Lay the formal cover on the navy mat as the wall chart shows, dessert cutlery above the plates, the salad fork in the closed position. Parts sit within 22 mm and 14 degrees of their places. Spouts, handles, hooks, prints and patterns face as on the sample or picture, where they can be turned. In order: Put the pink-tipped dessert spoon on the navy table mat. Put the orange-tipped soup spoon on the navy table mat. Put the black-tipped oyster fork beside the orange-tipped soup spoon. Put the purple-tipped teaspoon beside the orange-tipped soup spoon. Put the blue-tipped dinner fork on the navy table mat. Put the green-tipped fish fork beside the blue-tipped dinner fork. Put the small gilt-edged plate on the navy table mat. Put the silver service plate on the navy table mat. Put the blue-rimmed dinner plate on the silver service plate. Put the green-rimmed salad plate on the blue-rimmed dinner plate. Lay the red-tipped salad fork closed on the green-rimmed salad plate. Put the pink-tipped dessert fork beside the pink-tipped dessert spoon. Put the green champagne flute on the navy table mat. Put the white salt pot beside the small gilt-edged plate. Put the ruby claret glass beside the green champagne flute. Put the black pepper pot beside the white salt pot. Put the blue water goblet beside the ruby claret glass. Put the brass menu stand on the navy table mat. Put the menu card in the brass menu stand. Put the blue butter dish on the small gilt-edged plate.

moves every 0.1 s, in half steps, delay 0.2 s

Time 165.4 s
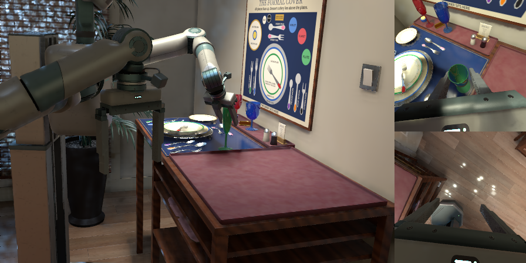C515 R467583470500600500426500433128e397553439 L539606681534577555585501447058e497523721

L484442477
L480422471e493434477
L491420485501504498500e483424484
L508434510501510498500e472432505
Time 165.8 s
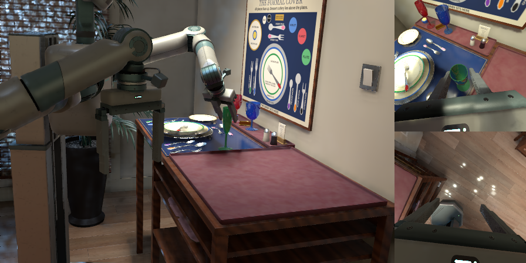C515 R467583470500600500426500433128e397553439 L538601679534577555585500447058e497521720

L536466547501522498500e458468545
L563496579503534497500e447512583
L586524605504550495500e430548615
L602544619505562494500e414568630
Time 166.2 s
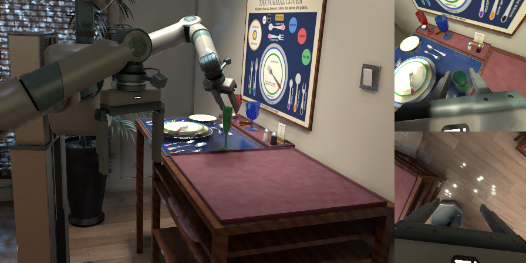C515 R467583469500600500426500433128e397553439 L542591682540576552579500439058e491511724

L613560619506570492500e405574631
L616570612506574492500e409576613
L613578595506566492500e431582585
L601580577504554491500
